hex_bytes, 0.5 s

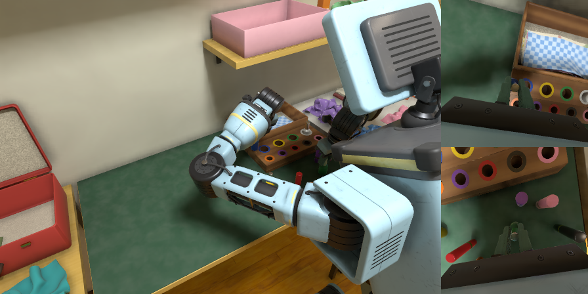R 326 702 763, -12 96 24, 90 0 44, 15. L 83 641 855, -18 90 39, 90 -1 44, 15. Base. Camera 762, -4 63 78, 100 7 0

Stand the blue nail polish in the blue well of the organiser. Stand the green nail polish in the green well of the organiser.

800800800800800800ED179C9C0865800800800EBB800800800
